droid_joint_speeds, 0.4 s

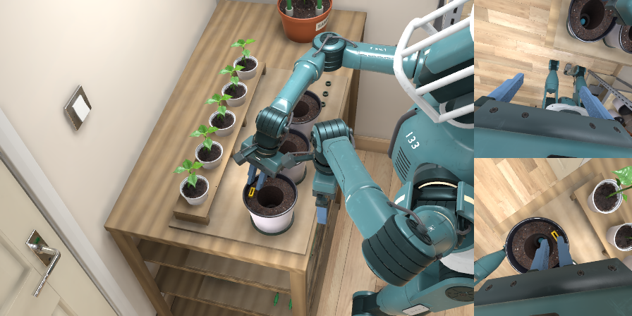R joints 92 4 -87 83 -99 81 10, 482 96 1008, 22 19 -96, 92 -36 14, 18. L joints 163 43 -133 132 -43 75 -118, 280 178 1125, 0 0 -100, -1 -100 0, 110. Torso joints 401. Base. Camera 177 839 2111, 27 -57 -78, -95 -29 -11

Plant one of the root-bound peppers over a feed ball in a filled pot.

[-0.09, 0.17, -0.09, 0.31, -0.87, -0.36, 1.28, 0.84, 0.00, 0.00, 0.00, 0.00, 0.00, 0.00, 0.00, 0.00, 0.000, 0.000, 0.000, 0.000]
